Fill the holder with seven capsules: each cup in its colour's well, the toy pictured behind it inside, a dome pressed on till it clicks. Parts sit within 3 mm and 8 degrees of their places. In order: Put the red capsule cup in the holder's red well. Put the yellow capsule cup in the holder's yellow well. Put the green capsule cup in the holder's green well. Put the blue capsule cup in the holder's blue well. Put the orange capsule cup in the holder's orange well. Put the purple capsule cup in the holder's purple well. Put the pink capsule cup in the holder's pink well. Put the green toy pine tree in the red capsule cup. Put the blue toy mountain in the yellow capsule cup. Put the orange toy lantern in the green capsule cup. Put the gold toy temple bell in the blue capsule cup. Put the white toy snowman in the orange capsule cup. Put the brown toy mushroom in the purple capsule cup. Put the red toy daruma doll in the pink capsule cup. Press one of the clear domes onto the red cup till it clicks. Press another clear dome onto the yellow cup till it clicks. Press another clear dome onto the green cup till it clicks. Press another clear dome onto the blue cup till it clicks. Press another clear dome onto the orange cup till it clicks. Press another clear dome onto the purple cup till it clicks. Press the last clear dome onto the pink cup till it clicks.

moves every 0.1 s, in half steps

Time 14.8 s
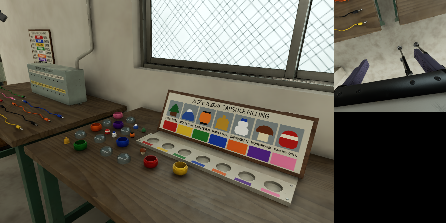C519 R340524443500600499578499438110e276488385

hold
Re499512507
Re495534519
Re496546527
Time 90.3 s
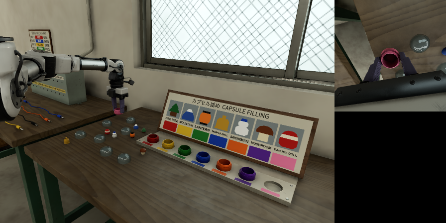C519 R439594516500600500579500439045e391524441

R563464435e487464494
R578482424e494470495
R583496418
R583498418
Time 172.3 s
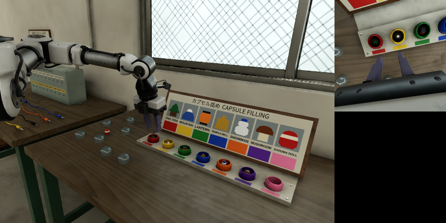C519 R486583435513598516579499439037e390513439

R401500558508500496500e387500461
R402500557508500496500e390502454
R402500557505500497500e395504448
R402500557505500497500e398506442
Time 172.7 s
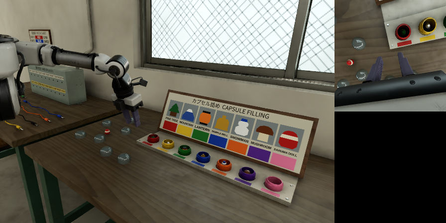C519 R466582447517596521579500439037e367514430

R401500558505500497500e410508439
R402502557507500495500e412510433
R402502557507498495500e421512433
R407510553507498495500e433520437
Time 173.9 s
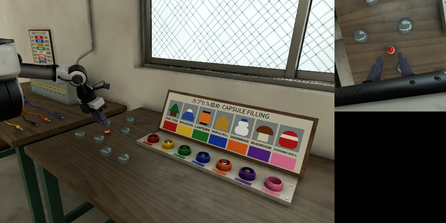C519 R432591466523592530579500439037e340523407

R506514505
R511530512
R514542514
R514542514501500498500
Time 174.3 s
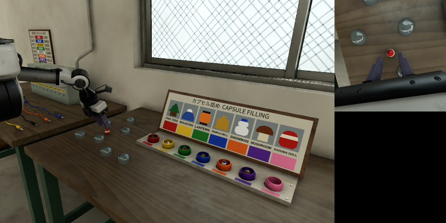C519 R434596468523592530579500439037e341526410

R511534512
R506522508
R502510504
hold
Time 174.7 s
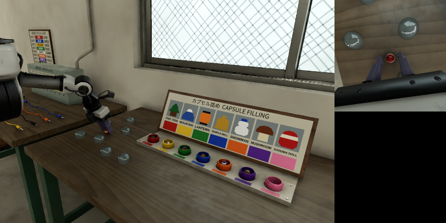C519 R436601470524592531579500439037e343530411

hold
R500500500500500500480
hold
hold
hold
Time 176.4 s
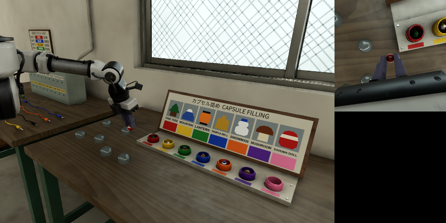C519 R467588451518595524579500439019e367519431

R595500441495500503500e601494547
R595500441495500503500e608502542
R596500439495500503500e610506536
R596500439493500502500e615502527
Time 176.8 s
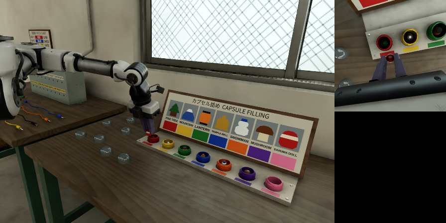C519 R486588438515597520579500439019e389519440

R593502440493500502500e614502519
R594500442495500503500e618504511
R595500441493500505500e614506506
R596500439495502503500e616506497
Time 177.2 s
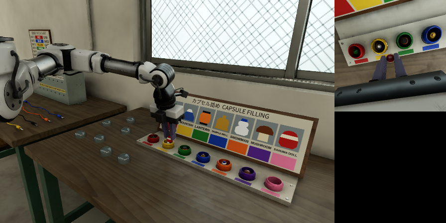C519 R506588426512598516579500439019e413520443

R593498440495502503500e615506489
R593500440495500503500e613508482
R595500441493500502500e608508475
R595500441493500502500
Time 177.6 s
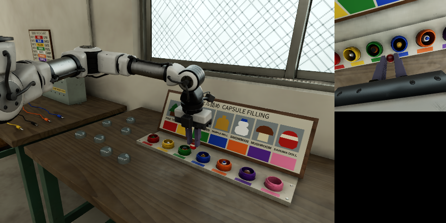C519 R526588414509599512579500439019e436521439

R595498441495500503500
R593498440495500503500e605510454
R593498440495500503500e600504447
R595500441495500503500e599504439
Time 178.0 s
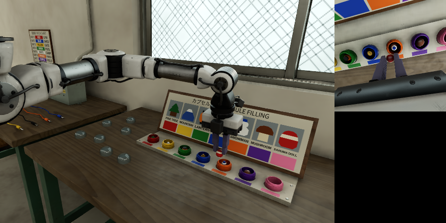C519 R545588402506600508579500439019e458523430

R595500441495500503500
R593500440493500502500
R592500441493500502500
R587502445495500503500e578506414
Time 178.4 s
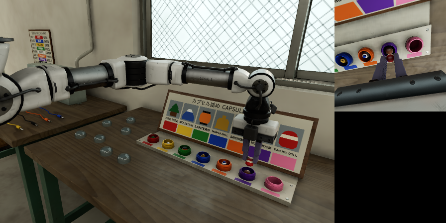C519 R564588389503600503579500439019e477526415

R576506451496500502500
R558512464496500502500
R537516476495500503500
R519512490
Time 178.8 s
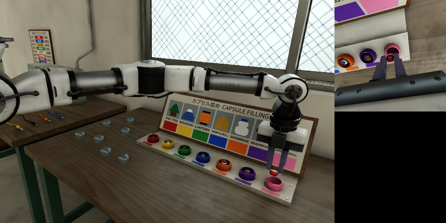C519 R577590381500600500579500439019e489528400

hold
hold
hold
hold
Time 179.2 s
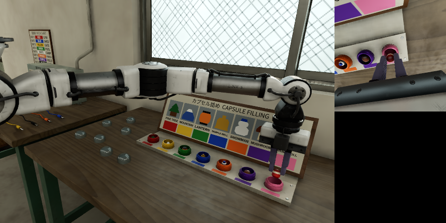C519 R578591381500600499579500439019e489528399

R500512500
R497522500
R496528499
R497526500
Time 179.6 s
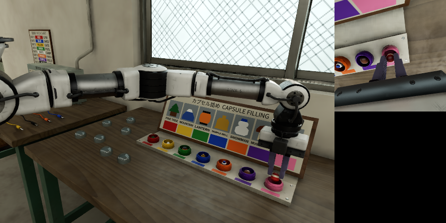C519 R577595381500600500579500439019e489530399

R500520500
R502512501
R500506500
hold
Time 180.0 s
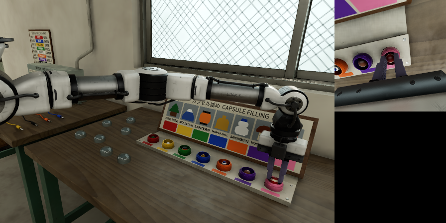C519 R577597381500600500579500439019e489532399

hold
hold
R500500500500500500518
hold
hold
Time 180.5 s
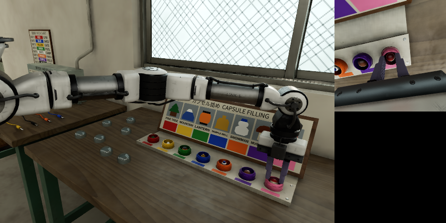C519 R577598381500600500579500439032e489532399

hold
hold
hold
R500494500
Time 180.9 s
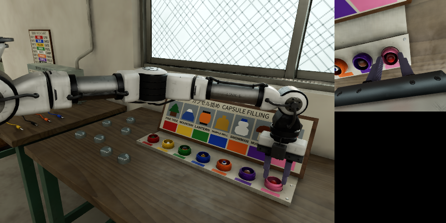C519 R577598381500600500579500439037e489532399

R500482500
R500472500
R500470500e502478501
R500476500
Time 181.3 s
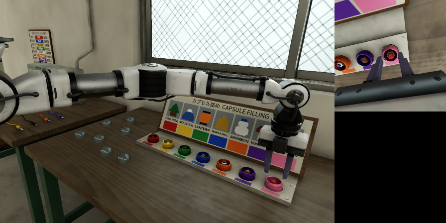C519 R577592381500600500579500439037e489530399

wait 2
R500500500
hold
R500498500500500500463
hold
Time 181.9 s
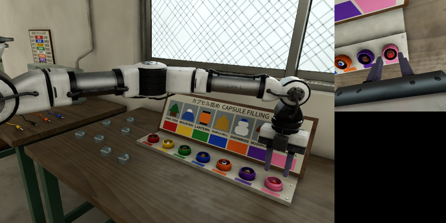C519 R577591381500600500579500439037e489528399

R500500500
hold
hold
hold
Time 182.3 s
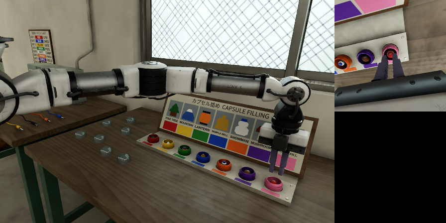C519 R577591381500600500579500439005e489528399

hold
hold
R498510499
R494528495
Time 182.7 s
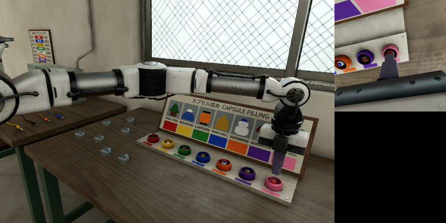C519 R577593381500600500579500439000e489529399

R492536494
R497530495
R501516498
R500508500
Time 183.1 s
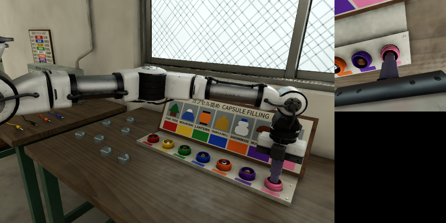C519 R576598380500600500579500439000e488532400

R500504503
R502504504
R503504505
R503504505
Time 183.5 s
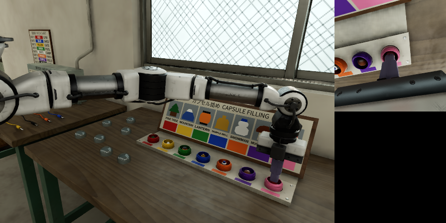C519 R577598380500600499579500439000e489532399

R505504504
hold
R502500501
R499492502
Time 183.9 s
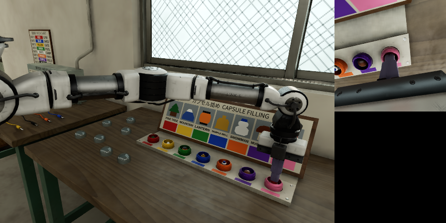C519 R577598381500600500579500439000e489532399

R498480499
R497466497
R497458497
R498454499e499472502
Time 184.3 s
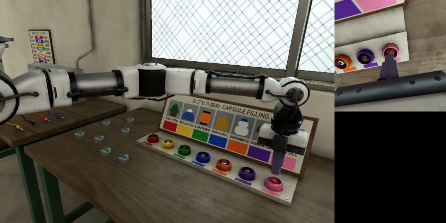C519 R577591381500600500579500439000e488529400

R498464499
R500480500
R500496500
hold
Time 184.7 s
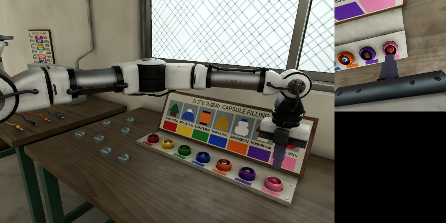C519 R577587380500600500579500439000e488526400

hold
R495486506500500500540
R487474515500500500540
R468476536500500500540
R448490553500500500540e451492566
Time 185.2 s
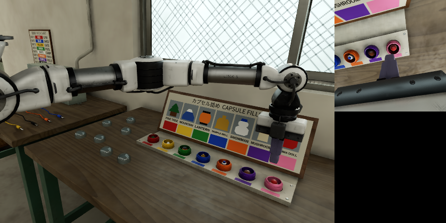C519 R574583384500600500579500439005e486525404

R433498572500500500540e434492580
R424498580500500500540e426490581
R419498583502500501529
R419500583
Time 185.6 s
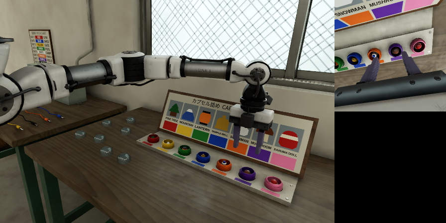C519 R559583399500600500579500439062e471523421

R422502583e418502562
R420502585e419498555
R420500585e415498550
R419502583e412498544
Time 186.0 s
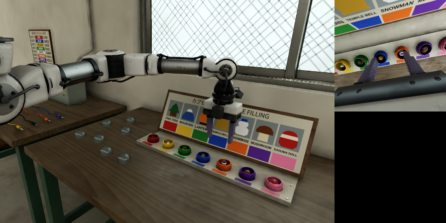C519 R542583416500600500579500439063e453523433

R422500583e418496537
R422502583e421498531
R420500585e419498527
R420498585
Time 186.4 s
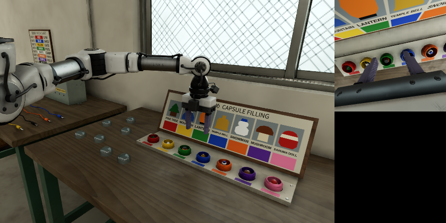C519 R526583434500600500579500439063e435523440

R419500583
R420502582e425500513
R422500583e426496509
R420498585502500501500e431498505
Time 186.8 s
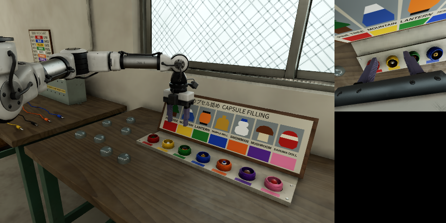C519 R509583451500600500579500439063e419523443

R420500585e433500502
R420500585e438502501
R422500583e440498497
R422500583
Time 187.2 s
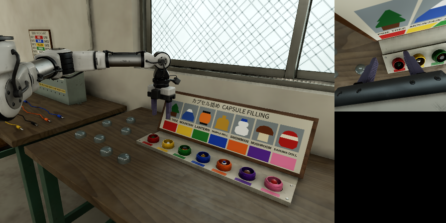C519 R493583468500600500579500439063e406523443

R420500585
R420500585e455504494
R420500582e461498494
R420500582e468500495
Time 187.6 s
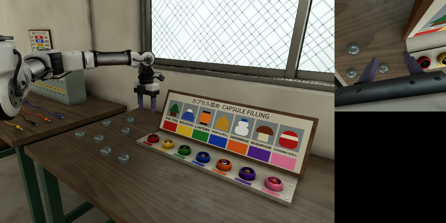C519 R476583485500600500579500439063e397524442

R422502583e480502496
R423506582e484504497
R432518574e491510498
R442528561e494514501
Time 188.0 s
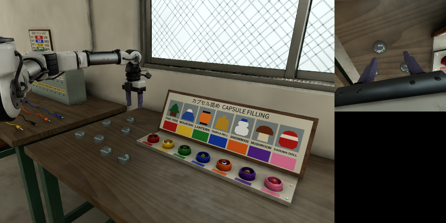C519 R460584502500600499579500439063e393525441

R464542538
R483540517
R496532505
hold
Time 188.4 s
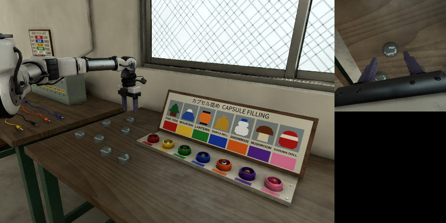C519 R455592507500600499579500439063e393529441

hold
hold
hold
R501518498
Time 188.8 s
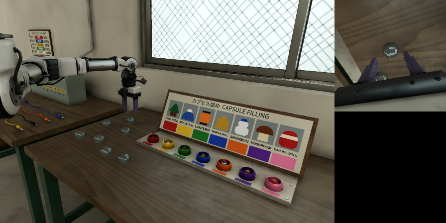C519 R456592507500600500579500439063e394529441

R501538498
R501552498
R501552498
R500542500
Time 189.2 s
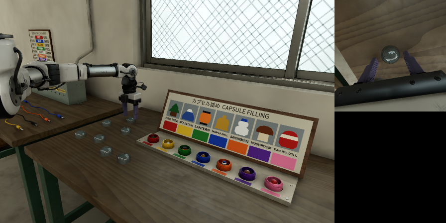C519 R456601506500600500579500439063e394534441

R500530500
R500514500
hold
hold
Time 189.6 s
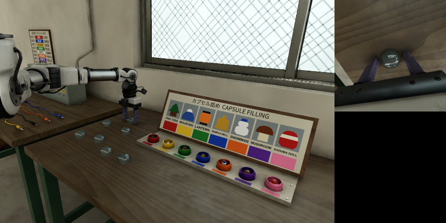C519 R456605506500600500579500439063e394536441

R500500500500500500479
hold
hold
hold
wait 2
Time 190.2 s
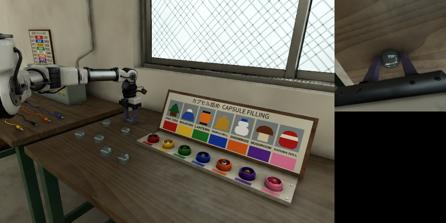C519 R456605506500600500579500439045e394536441

R500496500
R500480500e497484500
R503462497500500500497e493472499
R508446484
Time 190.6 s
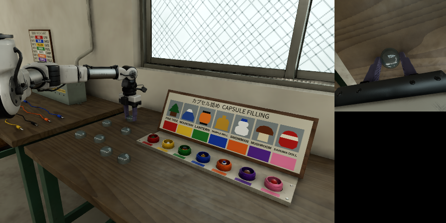C519 R456601506500600500579500439045e394533441

R519442464500500500500
R535452438
R547474414
R554490402e487490497
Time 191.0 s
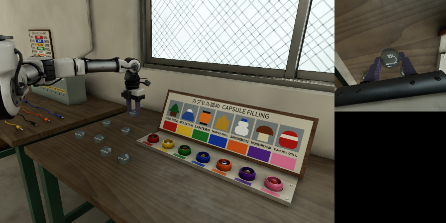C519 R462592494500600501579500439044e390529440

R556498401500500500497
R556500401500500500497
R556502401498500499497
R556502401498500499497e517502504
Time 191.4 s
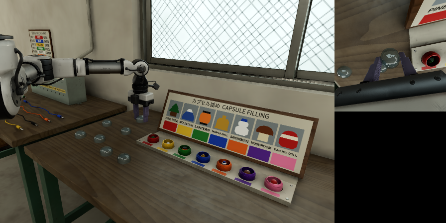C519 R474591474500600501579501439044e390529440

R556502404498500499497e522498505
R549504411500500500497e526496506
R543510422499502502497e529506506
R533512441497502500497e525504505
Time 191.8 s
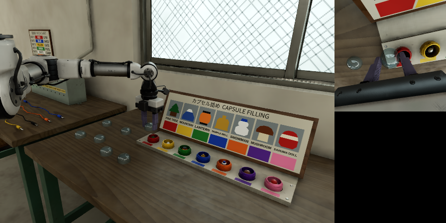C519 R484592456500600501579501439044e395529441

R523516459498500499500
R511512480
hold
hold
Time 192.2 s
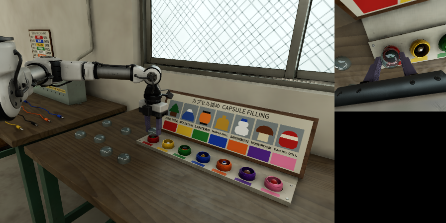C519 R487594450500600501579500439044e397530442

R500500500
hold
R499502494
R499504492
R499506494
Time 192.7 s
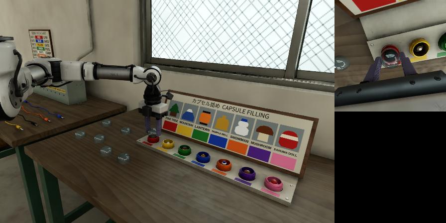C519 R487595449500600501579500439044e397530442

hold
R500506500
R500506500
R500506500
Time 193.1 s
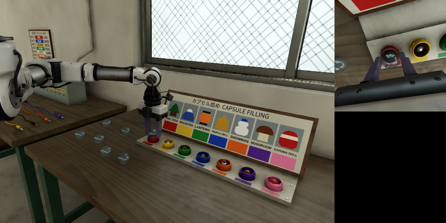C519 R487596449500600501579500439044e397531442

R500506500
R500508500
R500508500
hold
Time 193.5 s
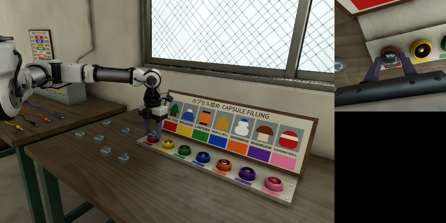C519 R487597449500600501579500439046e397532442

R500502500500500500505
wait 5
R500500500500500500490
hold
R500502500
R500508500
R500514500
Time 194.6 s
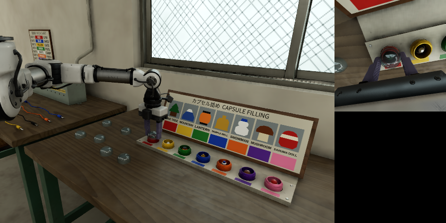C519 R487598449500600501579500439047e397532442

R500518500
R500524500
R499530502
R499532502
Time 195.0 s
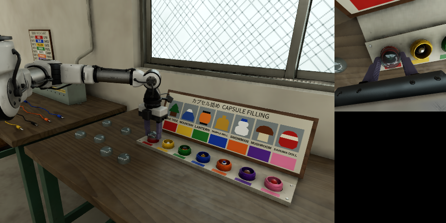C519 R487598449501600501579500439047e397533442

hold
R500532500
hold
hold
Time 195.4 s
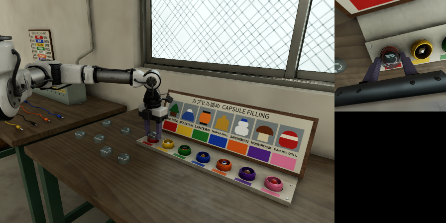C519 R487598449501600501579500439047e397533442

R500516500499500502515
R498504499
R498500499
R498498499
